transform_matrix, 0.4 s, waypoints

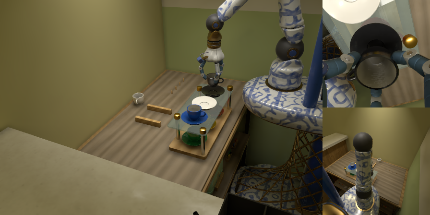R 353 131 233, 0 0 -100, 62 -79 0, 51, tips 0 -33 146, 30 16 146, -29 17 146. Base. Camera -32 1288 839, 43 -73 -53, -88 -46 -7
matrix: 0.786 0.618 0.001 0.353 0.618 -0.786 -0.001 0.131 0.000 0.001 -1.000 0.233; gripper: 0.051; thumb: 0.000 -0.033 0.146; index: 0.030 0.016 0.146; middle: -0.029 0.017 0.146
base: 0.000 0.000 0.000

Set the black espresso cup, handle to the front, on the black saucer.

matrix: 0.786 0.618 0.001 0.353 0.618 -0.786 -0.002 0.132 0.000 0.002 -1.000 0.220; gripper: 0.036; thumb: 0.000 -0.021 0.143; index: 0.015 0.007 0.141; middle: -0.014 0.008 0.141
